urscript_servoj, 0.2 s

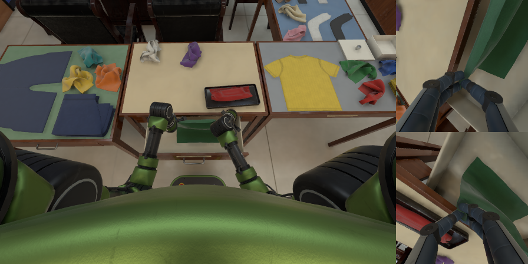R joints -24 -13 108 -49 -66 -97, 476 -149 825, 34 0 -94, -67 70 -24, 0, tips 0 -5 146, 12 3 148, -12 3 147. L joints -12 -7 107 10 -105 26, 474 137 824, 54 1 -84, -81 -24 -53, 0, tips 0 3 146, 12 -4 148, -12 -5 147. Torso joints 659. Base. Head 0 69. Camera 88 0 1638, 36 0 -93, 0 -100 0
servoj([-0.4195, -0.2262, 1.8808, -0.8589, -1.1583, -1.6915]) # right
rq_move(255) # right
set_thumb([0.000, -0.005, 0.146]) # right
set_index([0.012, 0.003, 0.148]) # right
set_middle([-0.012, 0.003, 0.147]) # right
servoj([-0.2047, -0.1201, 1.8756, 0.1778, -1.8249, 0.4460]) # left
rq_move(255) # left
set_thumb([0.000, 0.003, 0.146]) # left
set_index([0.012, -0.004, 0.148]) # left
set_middle([-0.012, -0.005, 0.147]) # left
set_torso([0.659])
set_base([0.000, 0.000, 0.0000])
set_head([0.0002, 1.1983])

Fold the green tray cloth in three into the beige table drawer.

servoj([-0.4395, -0.2675, 1.8829, -0.8786, -1.1494, -1.6463]) # right
set_thumb([0.000, 0.010, 0.138]) # right
set_index([0.012, -0.010, 0.141]) # right
set_middle([-0.012, -0.008, 0.142]) # right
servoj([-0.2170, -0.1601, 1.8843, 0.1798, -1.8018, 0.4545]) # left
set_thumb([0.000, -0.012, 0.138]) # left
set_index([0.012, 0.008, 0.141]) # left
set_middle([-0.012, 0.006, 0.142]) # left
set_base([0.000, 0.000, 0.0001])
